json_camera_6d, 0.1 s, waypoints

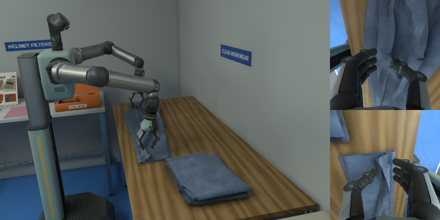R -93 184 1571, -13 95 28, -96 -5 -26, 36, tips 0 -28 145, 23 26 147, 0 26 147, -23 26 147. L -212 -44 2249, -12 95 29, 97 6 22, 37, tips 0 28 145, 23 -27 147, 0 -27 147, -23 -27 147. Base. Camera 1558, -5 -95 -32
{"right": {"position": [-0.093, 0.184, 1.571], "rotation": [0.232, 0.303, -0.924, -0.964, -0.052, -0.259], "gripper": 0.036, "thumb": [0.000, -0.028, 0.145], "index": [0.023, 0.026, 0.147], "middle": [0.000, 0.026, 0.147], "ring": [-0.023, 0.026, 0.147]}, "left": {"position": [-0.212, -0.044, 2.249], "rotation": [-0.195, -0.312, 0.930, 0.973, 0.058, 0.223], "gripper": 0.037, "thumb": [0.000, 0.028, 0.145], "index": [0.023, -0.027, 0.147], "middle": [0.000, -0.027, 0.147], "ring": [-0.023, -0.027, 0.147]}, "base": [0.000, 0.000, 0.000]}

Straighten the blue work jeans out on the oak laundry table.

{"right": {"position": [-0.074, 0.191, 1.577], "rotation": [0.217, 0.301, -0.929, -0.931, -0.222, -0.289], "gripper": 0.039, "thumb": [0.000, -0.029, 0.145], "index": [0.023, 0.026, 0.147], "middle": [0.000, 0.026, 0.147], "ring": [-0.023, 0.026, 0.147]}, "left": {"position": [-0.185, -0.030, 2.231], "rotation": [-0.213, -0.302, 0.929, 0.934, 0.217, 0.285], "gripper": 0.039, "thumb": [0.000, 0.028, 0.145], "index": [0.023, -0.027, 0.147], "middle": [0.000, -0.027, 0.147], "ring": [-0.023, -0.027, 0.147]}, "base": [0.000, 0.000, 0.000]}
